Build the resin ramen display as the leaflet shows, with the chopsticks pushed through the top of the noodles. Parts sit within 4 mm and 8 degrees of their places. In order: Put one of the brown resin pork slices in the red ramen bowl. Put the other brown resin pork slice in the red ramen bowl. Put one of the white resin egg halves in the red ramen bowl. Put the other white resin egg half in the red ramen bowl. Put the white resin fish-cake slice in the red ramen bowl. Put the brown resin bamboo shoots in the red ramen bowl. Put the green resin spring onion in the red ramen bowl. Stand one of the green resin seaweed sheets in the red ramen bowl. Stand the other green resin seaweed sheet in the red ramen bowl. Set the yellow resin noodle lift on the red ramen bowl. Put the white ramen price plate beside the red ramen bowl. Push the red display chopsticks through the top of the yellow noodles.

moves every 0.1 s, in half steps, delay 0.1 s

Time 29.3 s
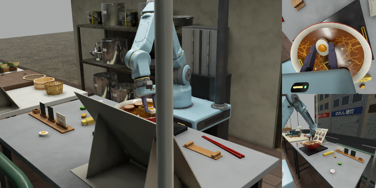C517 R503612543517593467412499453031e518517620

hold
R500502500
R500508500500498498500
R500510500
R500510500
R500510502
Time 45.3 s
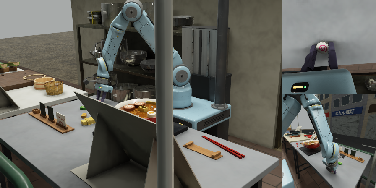C517 R437638659477595477429500571031e488520655

R505468484
R516464455500498500500
R529466425500496500500
R539466405500496500500
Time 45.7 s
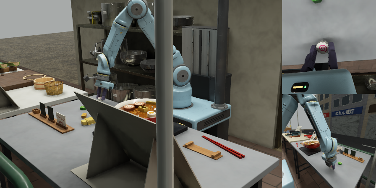C517 R441631650477595477428500570031e497516650

R542462396500496500500
R542462396500496500500
R542464396500494500500
R542462394
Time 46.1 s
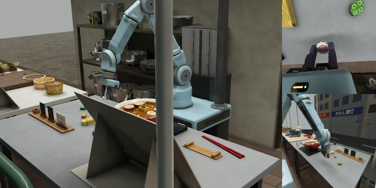C517 R450623627478595476426500567031e512511642

R542462394500496500500
R540462399500496500500
R542462394500494500500
R542462394
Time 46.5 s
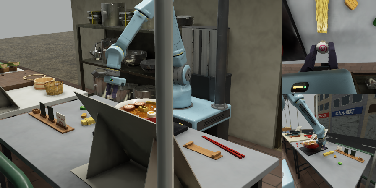C517 R459614604479595476424499564031e524509636

R542464394500496500500
R544470392500494500500
R544480392
R544492392498496500500
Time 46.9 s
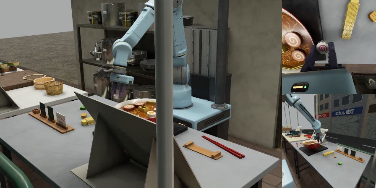C517 R469608581480595475422499562031e533510629

R544502390498494500500
R539510401
R535514415500496500500
R526516441
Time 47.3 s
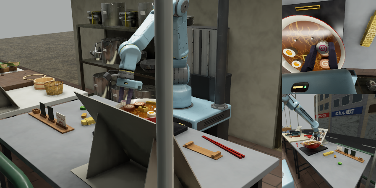C517 R478609559481595475420499559031e538515616

R513518470
R504512490
hold
hold
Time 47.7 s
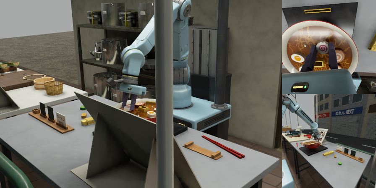C517 R479612555481595474419500559031e539517613

hold
R500500500
R500502498e492498504
R500506496e490500502
R500508498498500498500e494502498
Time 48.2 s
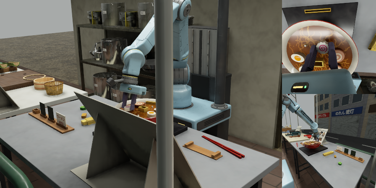C517 R479612555481595474419500559031e537517613

R500510498
R498510500
R500510500
R502510500
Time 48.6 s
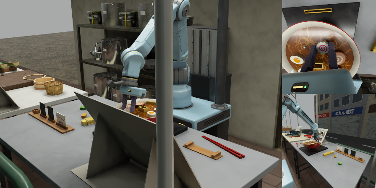C517 R479614554481595474419501559031e537518612

R500512500
R500510500
hold
hold
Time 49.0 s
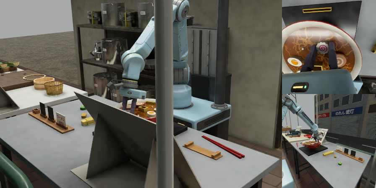C517 R479616554481595473419501559031e536518612

R500500500500500500510
R500500500500500500506
hold
R498500500
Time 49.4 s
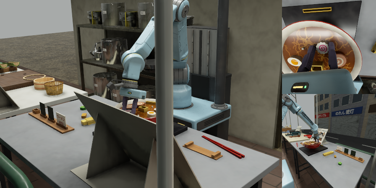C517 R479616554481595473419501559037e536518612

R498498502
R498496502
R498490500
R498480500
